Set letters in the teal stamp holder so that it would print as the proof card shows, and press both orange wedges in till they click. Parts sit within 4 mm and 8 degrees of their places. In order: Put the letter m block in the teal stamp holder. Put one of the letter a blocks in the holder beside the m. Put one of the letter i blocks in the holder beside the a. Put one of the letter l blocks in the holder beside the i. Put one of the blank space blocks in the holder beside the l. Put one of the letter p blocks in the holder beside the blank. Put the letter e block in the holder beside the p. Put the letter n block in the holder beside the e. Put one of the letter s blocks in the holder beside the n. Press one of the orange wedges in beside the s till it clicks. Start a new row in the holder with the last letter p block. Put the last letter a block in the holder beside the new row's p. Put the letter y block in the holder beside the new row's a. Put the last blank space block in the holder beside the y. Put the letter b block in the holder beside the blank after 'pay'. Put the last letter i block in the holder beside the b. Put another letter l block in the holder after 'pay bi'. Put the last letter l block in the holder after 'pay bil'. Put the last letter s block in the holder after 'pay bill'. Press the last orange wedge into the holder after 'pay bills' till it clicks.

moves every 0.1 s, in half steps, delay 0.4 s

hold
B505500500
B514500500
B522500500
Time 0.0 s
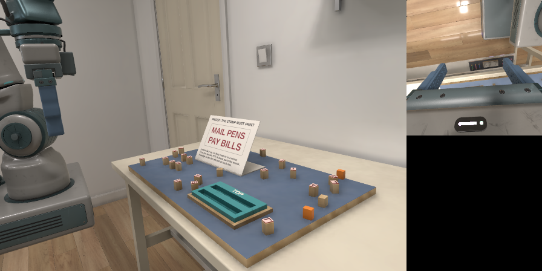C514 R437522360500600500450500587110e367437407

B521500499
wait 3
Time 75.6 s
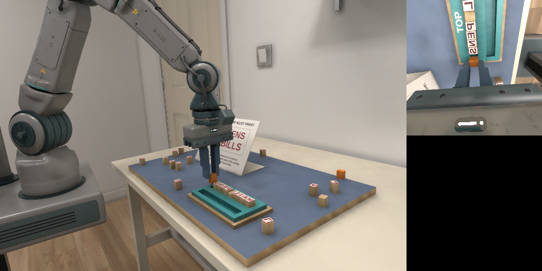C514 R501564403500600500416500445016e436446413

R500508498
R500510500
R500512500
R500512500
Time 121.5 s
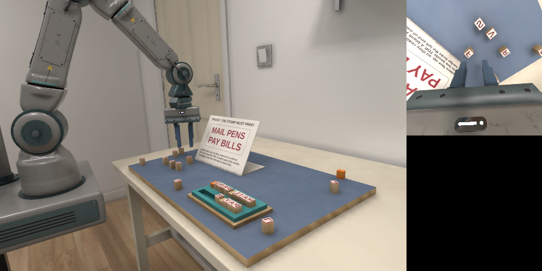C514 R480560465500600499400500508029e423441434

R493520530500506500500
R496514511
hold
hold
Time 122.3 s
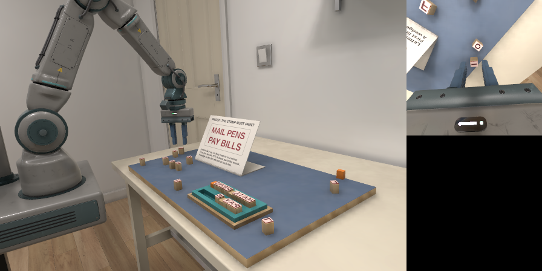C514 R474564488500600500403500525029e426444446

R500520500
R500512500
R500506500500500500471
R500502500
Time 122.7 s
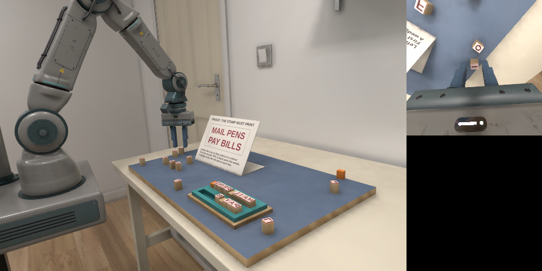C514 R474567488500600500404500526029e428445447

hold
hold
R500496500
R500482500
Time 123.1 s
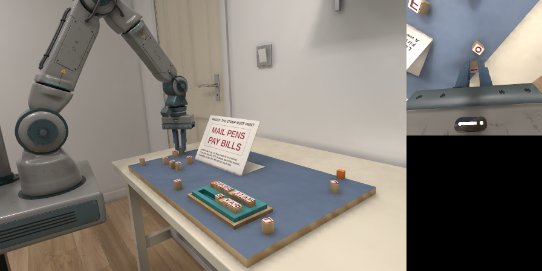C514 R474570488500600500404500526016e429446448

R500466500
R502454491500506500500
R505450478500514500500
R513456452500530500500
R520468426500548500500
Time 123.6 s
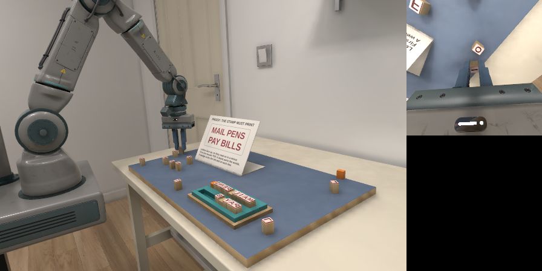C514 R474569488500600500404500526016e428446448

R525484406500560500500
R529492395500566500500
R530498392500570500500
R530498390498570500500
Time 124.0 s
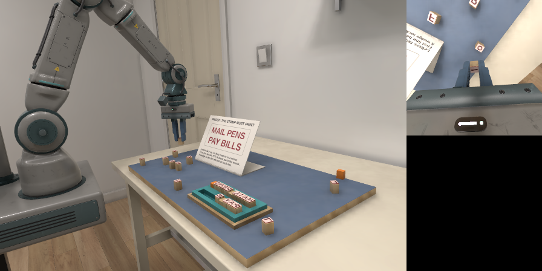C514 R475559483500600500407500537016e423442442

R530500392498570500500
R530500392500568500500
R530500390500568500500
R528498391500570500500
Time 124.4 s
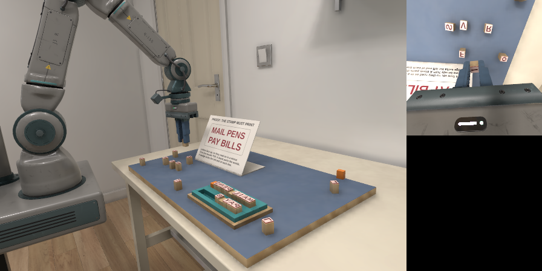C514 R481557462500600501433500574016e420440435

R528500391498570500500
R530500392498570500500
R530500392500568500500
R530498392500568500500
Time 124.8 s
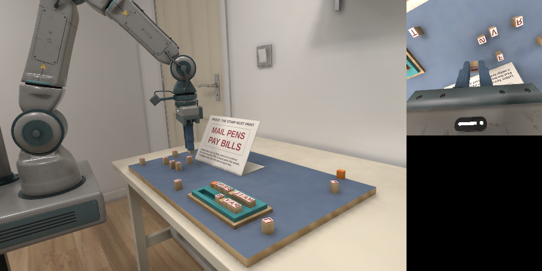C514 R487556440500600501477499597016e421440431

R528500391500568500500
R529500395500568500500
R526504401500562500500
R523510415498554500500
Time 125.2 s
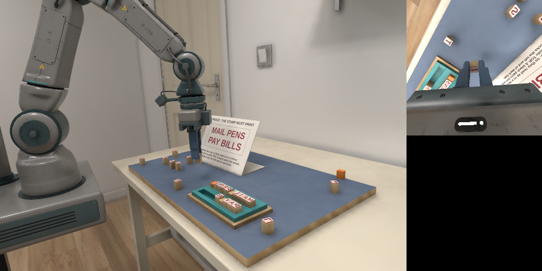C514 R493556417500600500527500596016e426441427

R518518434498542500500
R512524456500530500500
R507526476500516500500
R503526493
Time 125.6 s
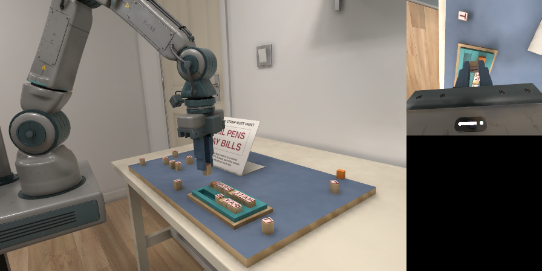C514 R498556396500600501568500573016e434444424

R500518500
hold
R500502500
hold
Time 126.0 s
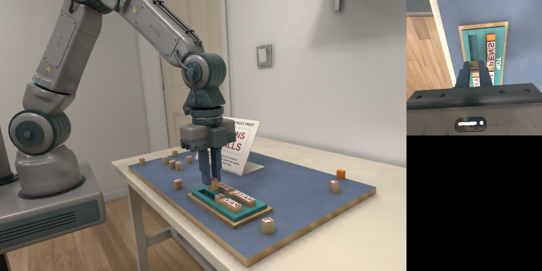C514 R501561385499600500584500555016e441448421

hold
hold
R500502500
R502506500
R501510498
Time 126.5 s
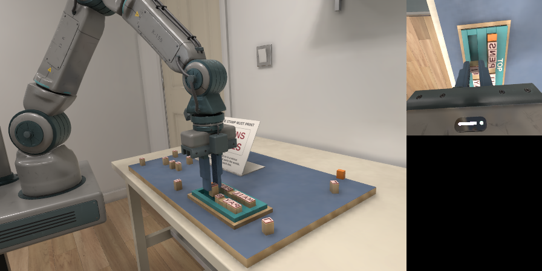C514 R501563385500600500583500555016e443449421

R501510498
R501510498
R501512498
R503512495
R503510495
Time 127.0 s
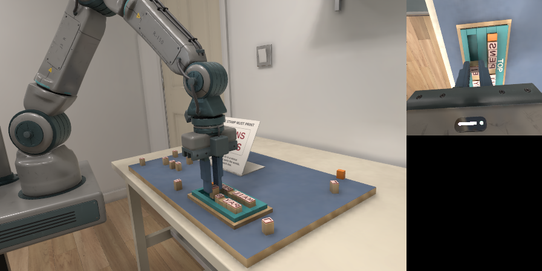C514 R501565385500600500584500555016e444450421

R501508498
R500506500
R500504500500500498510
R500502500500500498508
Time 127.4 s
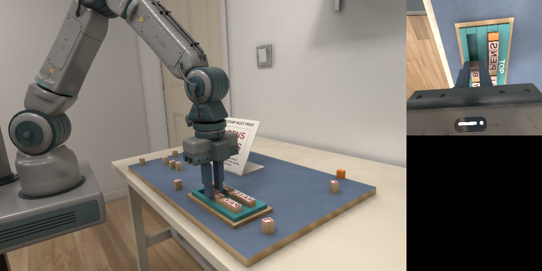C514 R502567384499600500583500555016e445451421

R500500500500500500500
R500500500
hold
hold
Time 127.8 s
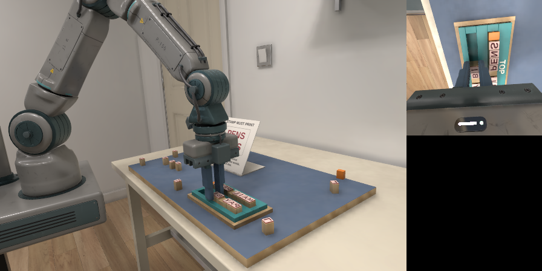C514 R502568384500600500583500555026e446452420

R500484500
R502468501500498500505
R521462503498490500500
R546466506497482503500
R580478510496470507500
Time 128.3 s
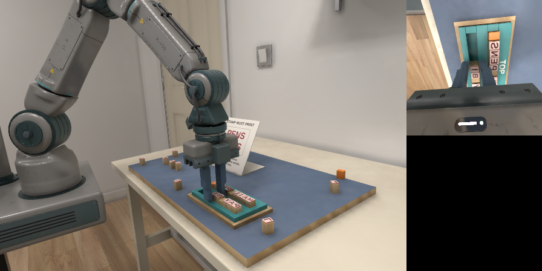C514 R502568384500600500583500555024e446452420

R604486513494458508500
R619496516494452508500
R625498516491450506500
R627498516491450504500
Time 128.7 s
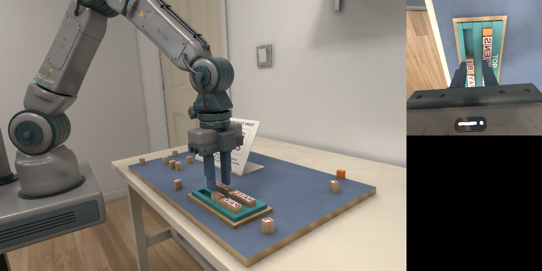C514 R506562385499600499580501560029e445451421

R626498514491450504500
R624498512490452502500
R620502513490454500500
R606504512490458500500
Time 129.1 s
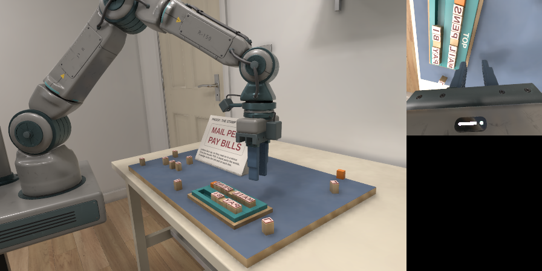C514 R530560387495600493556509582029e459463422

R586510509492466500500
R558516503496478499500
R533520502498488499500
R515512501
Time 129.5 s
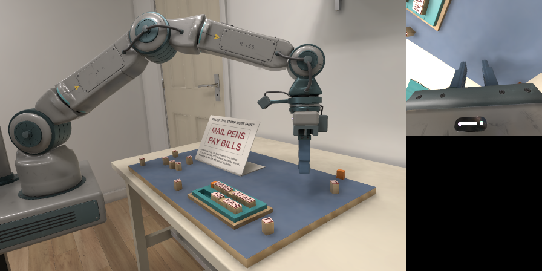C514 R555559390495599484524517596029e474482421

hold
hold
hold
R500518500
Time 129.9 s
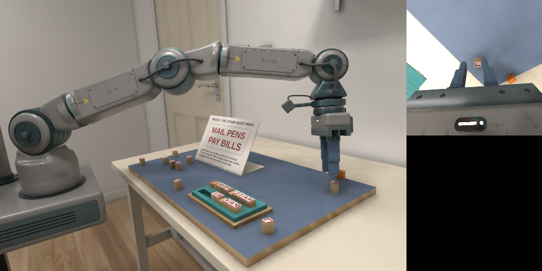C514 R568562392498598480507521598029e483501418

R502534500
R502536500
R502524500
R498510500
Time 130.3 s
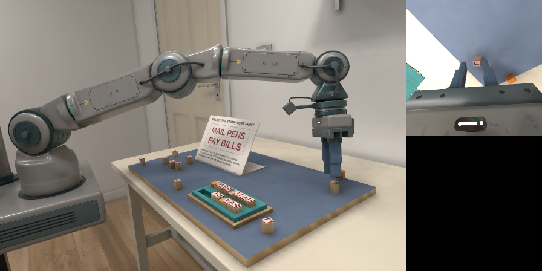C514 R569563392498598479507521598029e483502417

R498506500500500500471
hold
hold
hold
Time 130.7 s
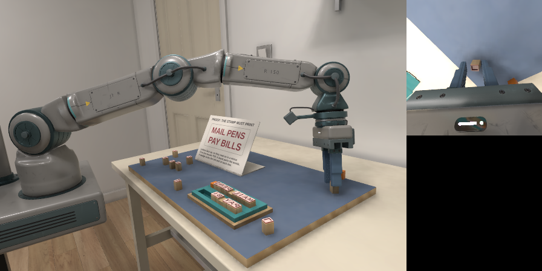C514 R569569392498598479507521598029e484504418

R502500500
R502484500
R498466500
R485448499502504500500
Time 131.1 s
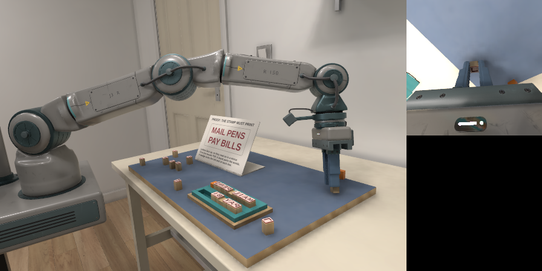C514 R569569392498598479507521598016e483504418

R471446499502510500500
R444456499504522499500
R418470499506530499500
R394482496510538498500e434382526
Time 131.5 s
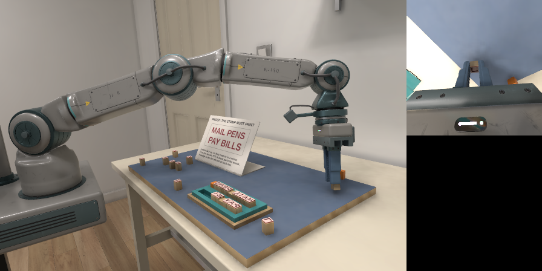C514 R569566392498598479507521598016e483503418

R380492495510544500500
R373498493510548500500
R371498493510548498500
R371498493509548496500
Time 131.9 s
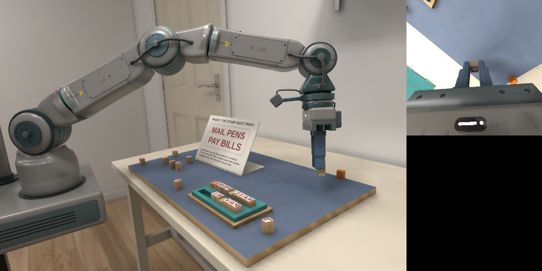C514 R558558391497598482520518596016e475484421

R371500493509548496500
R379502493509546496500
R390504493507542494500
R411512496505534497500
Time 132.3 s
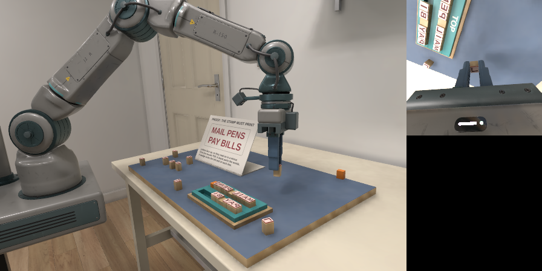C514 R533556390496599491551510586016e460463424

R434522497503524497500
R464528496502514500500
R485528497
R498522499500502500500
